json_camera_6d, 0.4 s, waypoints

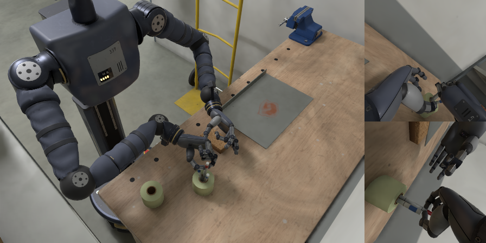R 84 155 905, 35 85 -40, 93 -27 24, 0, tips 18 35 106, 19 54 108, 6 45 63, -10 42 56, -22 42 51. L 119 73 982, -42 79 -45, -90 -32 28, 37, tips 19 -7 125, 21 -85 125, 6 -34 78, -14 -121 116, -31 -112 97. Camera 933, -2 -64 -77
{"right": {"position": [0.084, 0.155, 0.905], "rotation": [-0.094, 0.452, 0.887, 0.933, -0.270, 0.237], "gripper": 0.000, "thumb": [0.018, 0.035, 0.106], "index": [0.019, 0.054, 0.108], "middle": [0.006, 0.045, 0.063], "ring": [-0.010, 0.042, 0.056], "little": [-0.022, 0.042, 0.051]}, "left": {"position": [0.119, 0.073, 0.982], "rotation": [-0.077, -0.530, -0.844, -0.904, -0.319, 0.284], "gripper": 0.037, "thumb": [0.019, -0.007, 0.125], "index": [0.021, -0.085, 0.125], "middle": [0.006, -0.034, 0.078], "ring": [-0.014, -0.121, 0.116], "little": [-0.031, -0.112, 0.097]}}

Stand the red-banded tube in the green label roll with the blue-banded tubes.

{"right": {"position": [0.084, 0.161, 0.914], "rotation": [-0.095, 0.452, 0.887, 0.933, -0.270, 0.237], "gripper": 0.000, "thumb": [0.019, 0.042, 0.103], "index": [0.020, 0.049, 0.104], "middle": [0.006, 0.045, 0.063], "ring": [-0.011, 0.042, 0.056], "little": [-0.022, 0.041, 0.051]}, "left": {"position": [0.119, 0.073, 0.982], "rotation": [-0.077, -0.530, -0.844, -0.905, -0.319, 0.283], "gripper": 0.036, "thumb": [0.019, -0.007, 0.125], "index": [0.021, -0.086, 0.125], "middle": [0.006, -0.033, 0.078], "ring": [-0.014, -0.120, 0.117], "little": [-0.031, -0.112, 0.097]}}
